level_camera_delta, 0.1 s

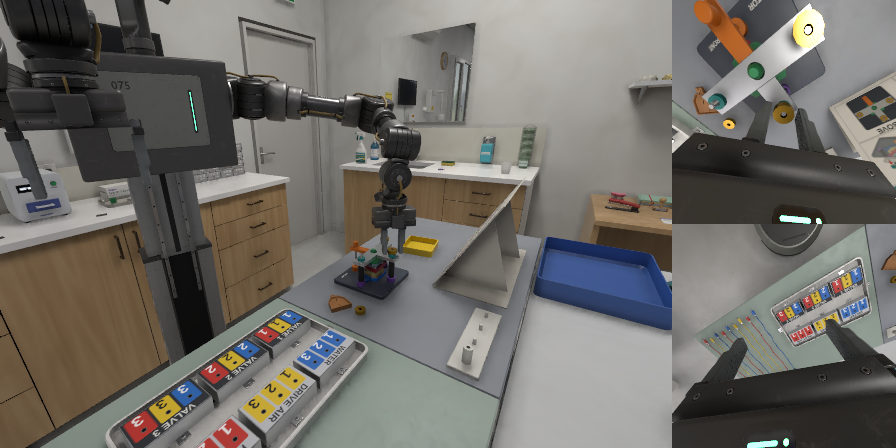R -342 77 423, 0 100 0, 80 0 60, 110. L 148 353 775, 0 100 0, 100 0 10, 34. Camera 465, -1 33 94, 100 3 0

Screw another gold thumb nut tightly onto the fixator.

R500500500 L499500500500438500499
